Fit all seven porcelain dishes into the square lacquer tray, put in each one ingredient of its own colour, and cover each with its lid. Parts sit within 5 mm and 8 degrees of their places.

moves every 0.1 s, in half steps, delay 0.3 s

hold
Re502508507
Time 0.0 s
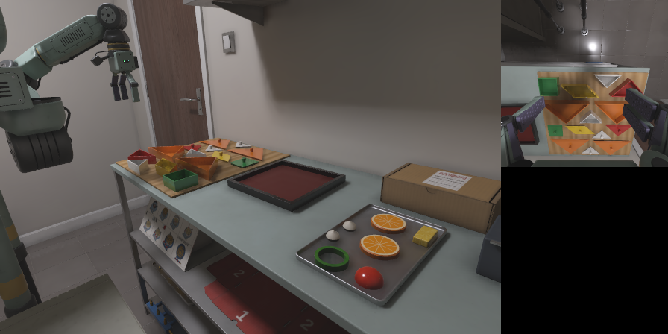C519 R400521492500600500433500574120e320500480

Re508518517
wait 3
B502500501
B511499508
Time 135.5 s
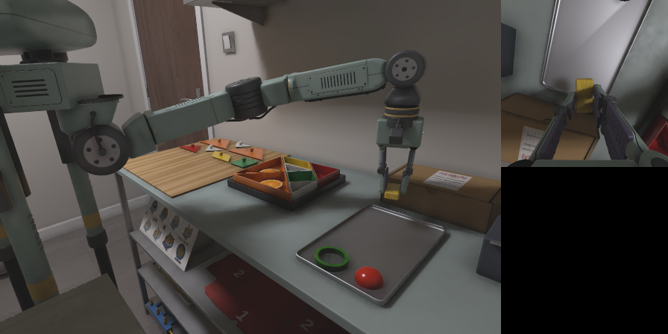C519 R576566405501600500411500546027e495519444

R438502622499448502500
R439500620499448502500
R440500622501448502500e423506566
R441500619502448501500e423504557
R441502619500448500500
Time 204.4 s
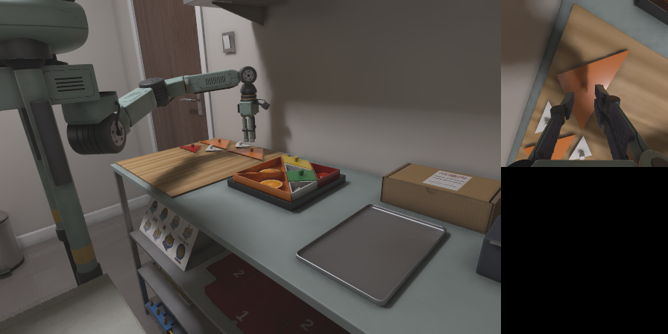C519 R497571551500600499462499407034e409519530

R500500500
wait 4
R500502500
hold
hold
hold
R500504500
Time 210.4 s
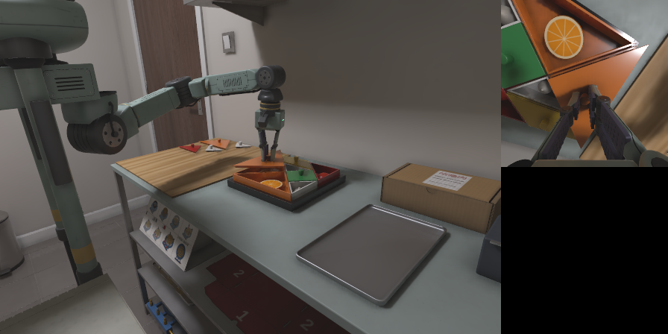C519 R511569479494600504406493534013e437518521

R500510500
R500510500
R501506498
R501504498
R501500496
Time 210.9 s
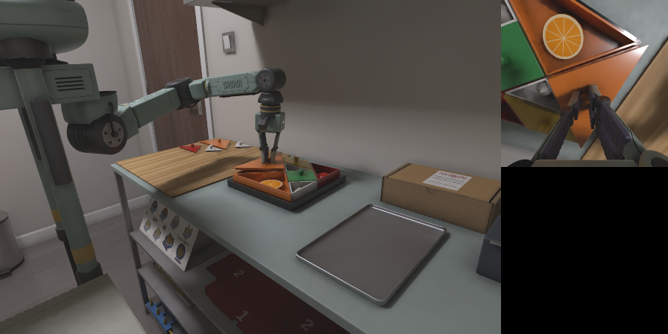C519 R512572479494600504407493535013e437519521

R503502497
R502504499497500497500
R499506502493500494500
R497506503493500494500
R497504503497500497500
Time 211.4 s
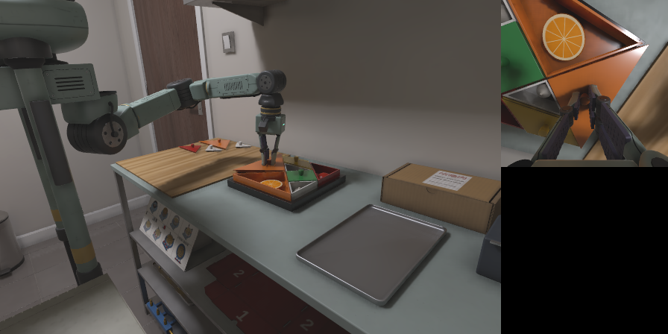C519 R512573478494600504407493535013e438520521

hold
R500502500500500500500
hold
hold
R500502500499500502512
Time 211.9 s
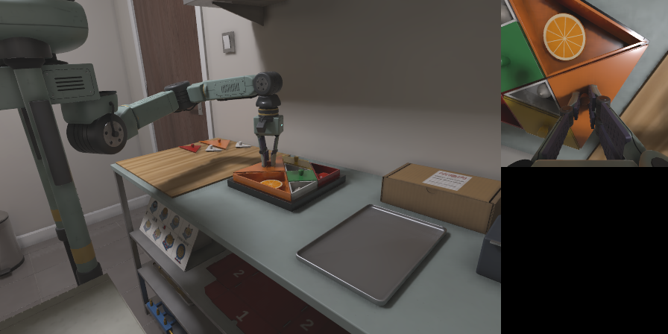C519 R512574479498600500406498535013e435522523

hold
hold
R500502500
hold
hold
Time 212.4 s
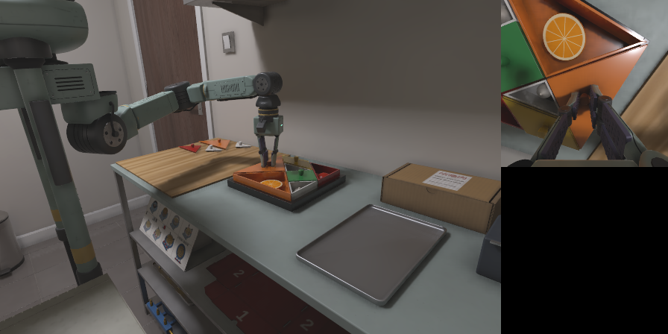C519 R512574479498600500406498535020e435522523

hold
hold
R500494500
R500486500500500500508
R499470504
R493462510
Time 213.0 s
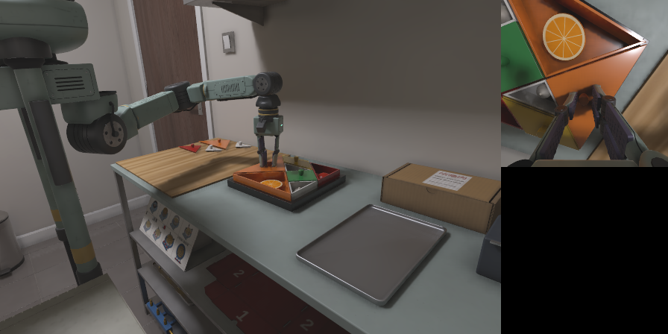C519 R511574479498600500406498535025e435522523

R479468529
R467482551
R451494578
R438500593500500500500
R431500605e395490526
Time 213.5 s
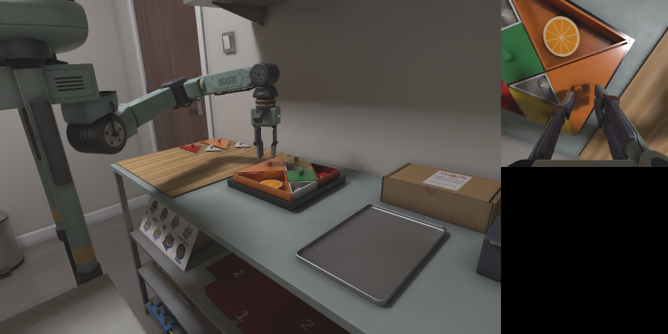C519 R509567483498600500406498535033e432519523

R430500607e395482518
R428500606500500500500e399492513
R431500605
R430500607
R430500609
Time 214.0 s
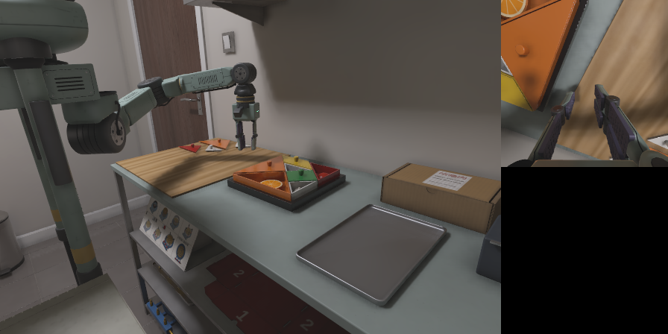C519 R492567508499600500406499535033e409518530

R431500605
R430500607
R431500605501500498500
R431500605
R431500605
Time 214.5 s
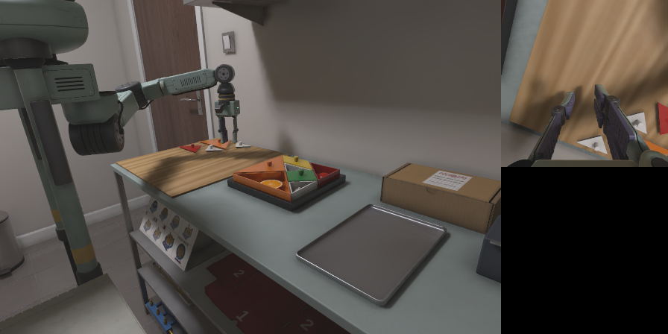C519 R474567536499600500406499535033e387520531

R431500603
R442506587
R456512567
R474524540
R488530521
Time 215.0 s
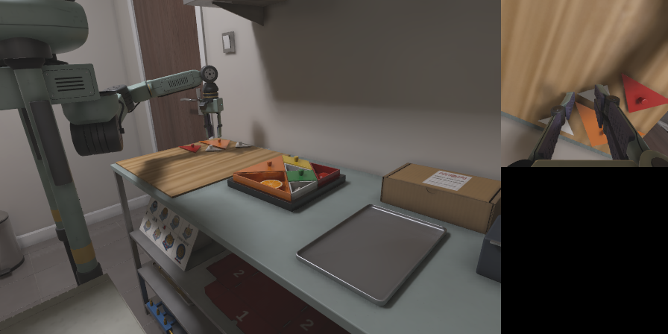C519 R455567564500600499406501535033e374523529

R498524508
R499514502
R501506498
hold
hold
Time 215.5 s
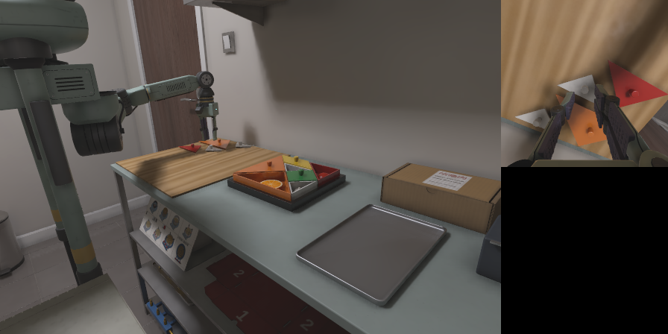C519 R450572572500600499406500535033e372526529

hold
R500500500
R500502500
hold
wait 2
R500504500
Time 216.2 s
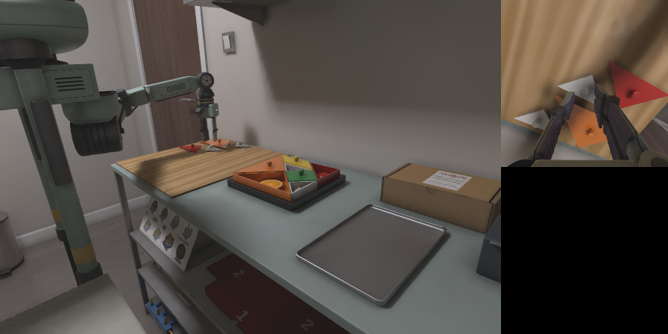C519 R450573571500600500406500535033e372526529

R501508498
R501520498
R500528500
R500534500
R500532500
R498524499
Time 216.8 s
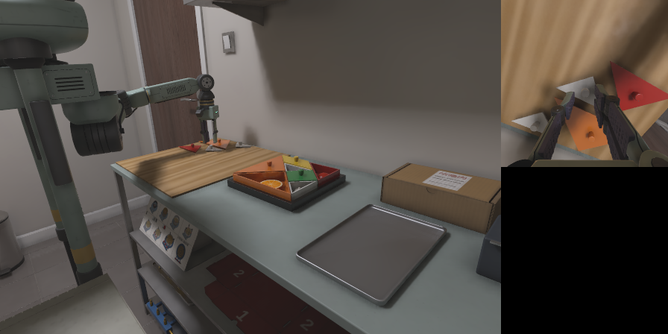C519 R450576571500600500406500535033e372527529

R498514499
R500506500
hold
hold
R500500500500498500466
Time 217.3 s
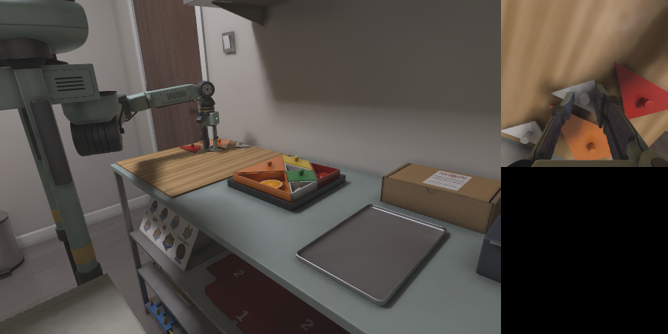C519 R450582571500600500406500535033e371530529

hold
hold
hold
hold
hold
hold
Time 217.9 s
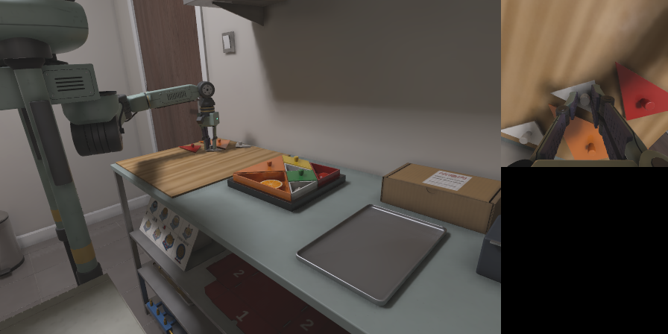C519 R450582571500600500406500535018e371530529

hold
hold
hold
hold
hold
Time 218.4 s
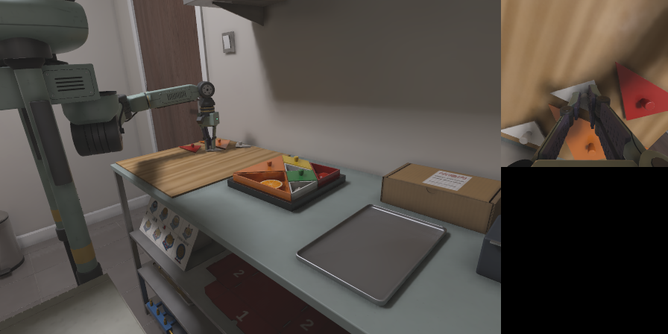C519 R450582571500600500406500535013e371530529

R500492500
R500480500
R502458499
R506440493
R517430478
R532434459502500499500
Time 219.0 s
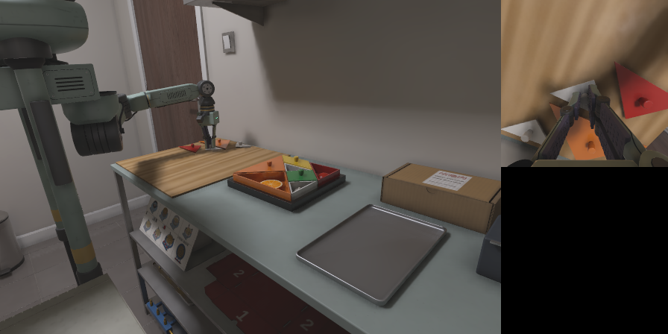C519 R450581571500600500406500535013e371530529

R554450434
R570472414502500499500
R578492401501500498500
R581498398501500496500
R583500397501500496500
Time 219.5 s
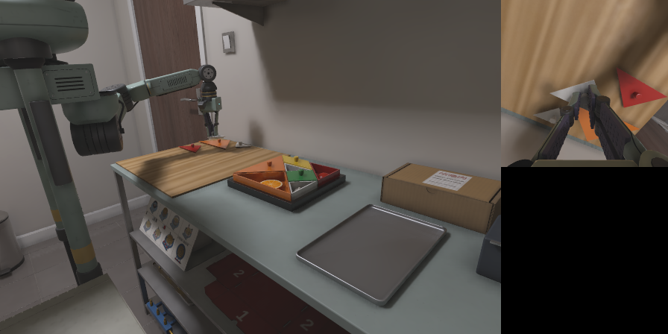C519 R457565563501600501406500534013e375521529

R583500397501498496500
R583500397501498496500
R583500397501500496500
R581500396503500497500
R581500398
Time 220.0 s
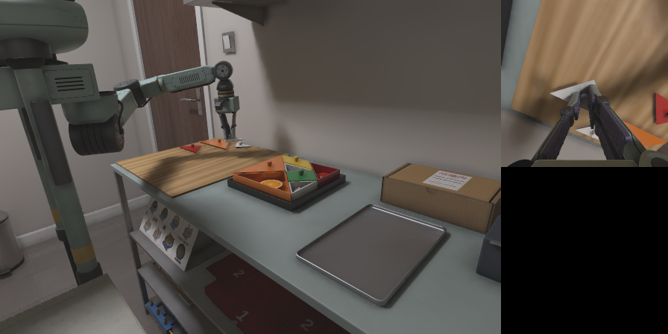C519 R478564536502600503406501534013e388518531

R584500395501500496500
R584500395501500496500
R583500397503500497500
R583498397503500497500e603496467
R583500397502498494500
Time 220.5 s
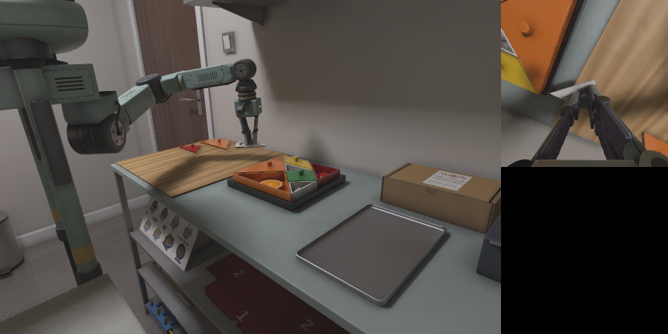C519 R500564509505600506406503534013e410515529

R580502402502498494500
R571504412
R556508428
R535520456501500498500
R517528478
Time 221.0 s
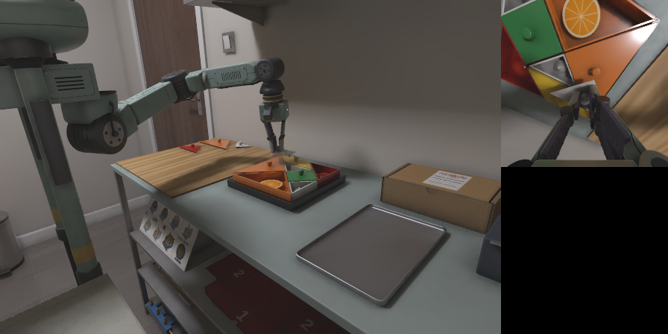C519 R521564482507599508406504533013e437513519

R506524493501500498500
R500514500
R499506502
hold
hold
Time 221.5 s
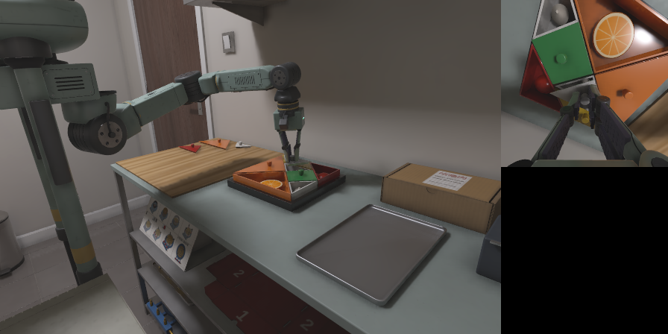C519 R530569471508599509406505533013e448514513

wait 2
R500500500
R502504501
R502508501
R500510500
R500512500
R500510500
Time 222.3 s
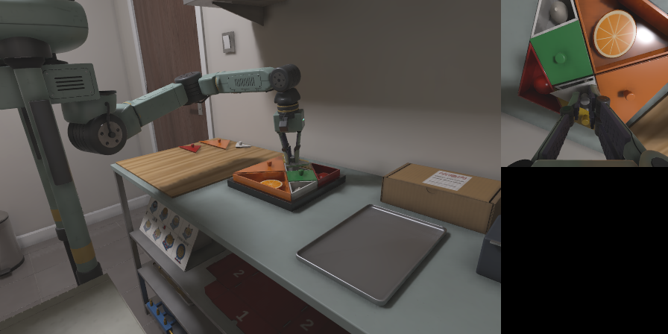C519 R530570472509599509406505533013e448515513

R499508498
hold
R497502497499500502500
R497502497
R500506500493500509500
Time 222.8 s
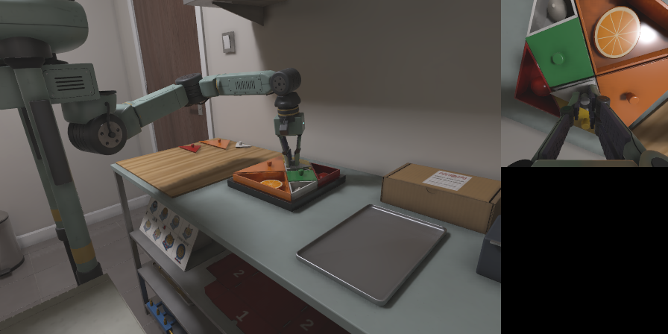C519 R530573472509599509406505533013e448516513

R503508503488500513500
R505508504488500513500
R503506503491500508500
hold
hold
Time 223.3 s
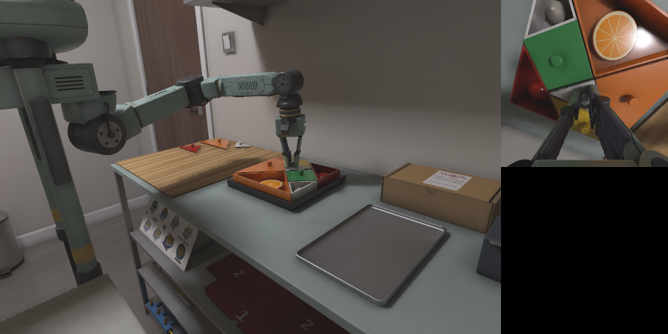C519 R530574471503600504405501532013e449518513

hold
R500502500500500500513
hold
hold
hold
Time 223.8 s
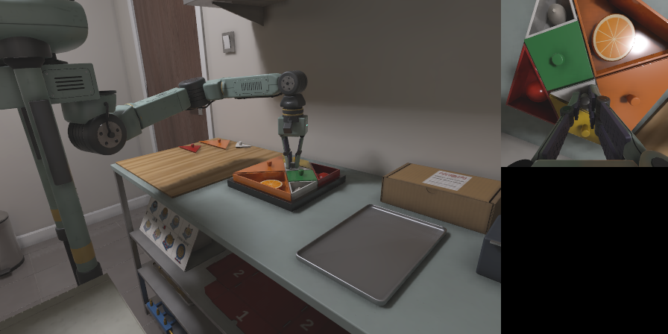C519 R530574472499600500405499532013e450519512

hold
hold
R501494502
R501484502499500502508
R498468506
R492460512
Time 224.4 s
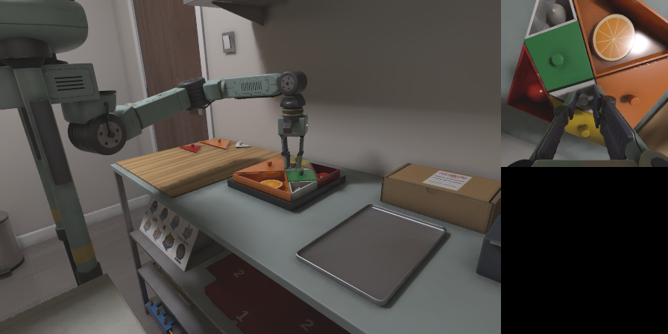C519 R530574472500600500405500532026e450519512

R478468535501498498500
R464484561502494499500
R450496588500492500500
R441498604499492502500
R434500616500492500500
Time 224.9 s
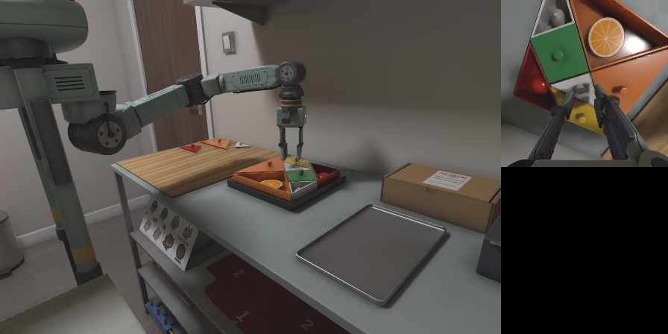C519 R529568474499600500405499532034e448516513

R432500614500492500500
R432502614500490500500
R434500614499490502500
R434500616499490502500
R434500616502492501500
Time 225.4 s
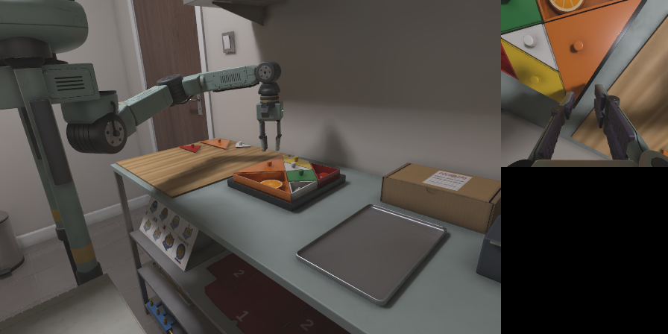C519 R513567502500600500403500525034e426516525

R434500614502492501500
R432500616500490500500
R432500614500490500500
R435500612502492501500
R434500616502492501500
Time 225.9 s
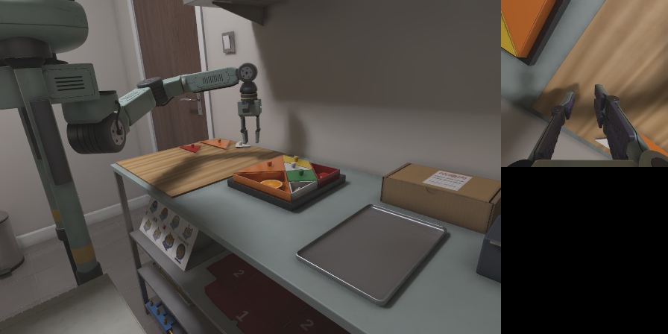C519 R495567533500600500401500517034e406518530

R434500616500490500500
R434500616500490500500
R434500614502490501500
R434500614502492501500
R435502612502492501500
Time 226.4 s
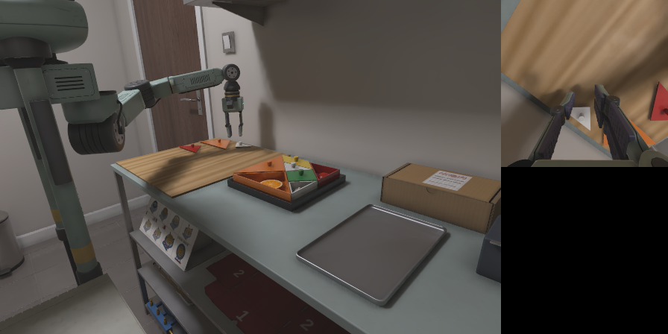C519 R480567560500600500400500509034e394519531

R444506596502492501500
R457510577502494501500
R473520551502496501500
R489528526
R500526508
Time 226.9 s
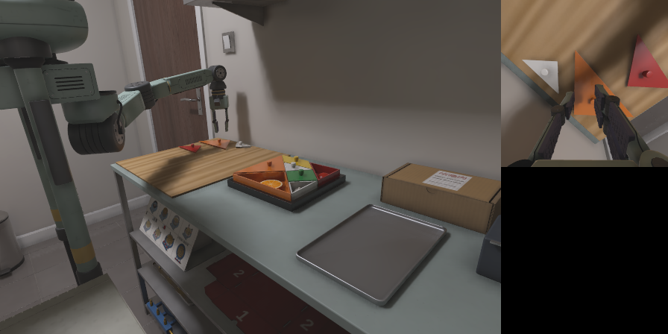C519 R462567590500600499400500501034e395521532

R501518502
hold
hold
hold
hold
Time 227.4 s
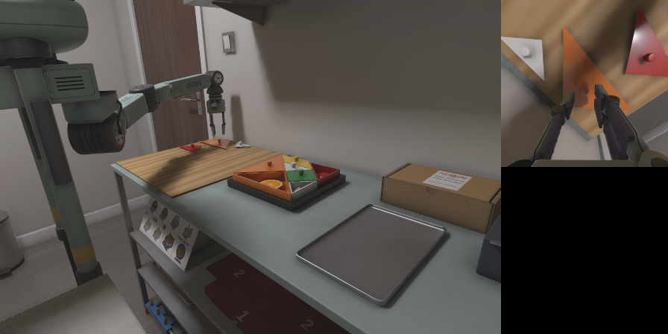C519 R457573599500600499400500499034e398523532

R500500500
R500502500
hold
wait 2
R500504500
R501508498
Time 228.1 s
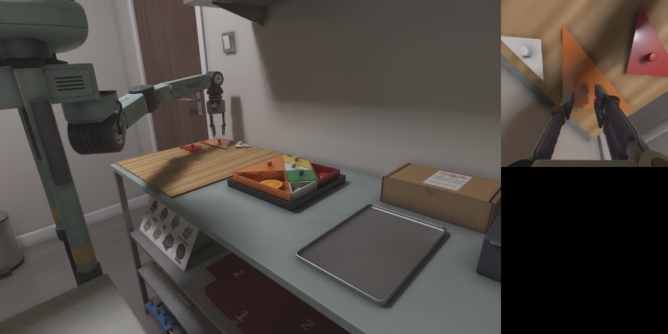C519 R457573599500600500400500499034e398524532

R501520498
R500528500
R500534500
R500532500
R500524500
R498514499
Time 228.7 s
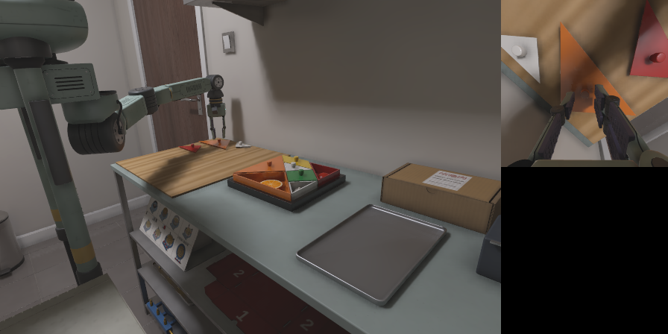C519 R457578599500600500400500499034e397525532

hold
hold
hold
R500500500500498500466
hold
hold
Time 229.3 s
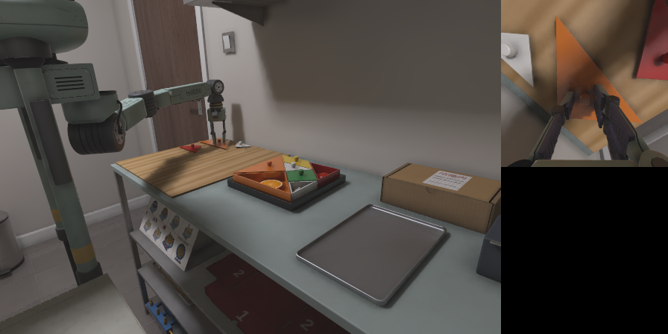C519 R457582599500600500400500499034e396528533

hold
hold
hold
hold
hold
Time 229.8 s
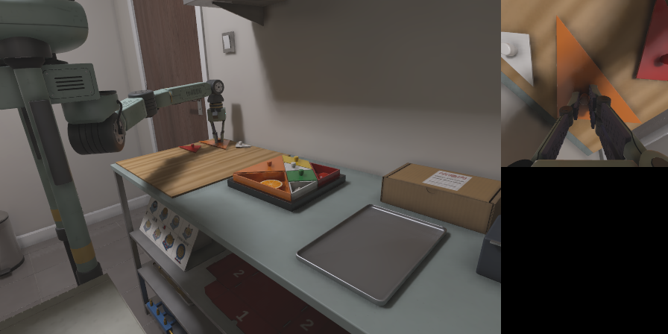C519 R457582599500600500400500498014e396528533

hold
hold
hold
hold
R500492500
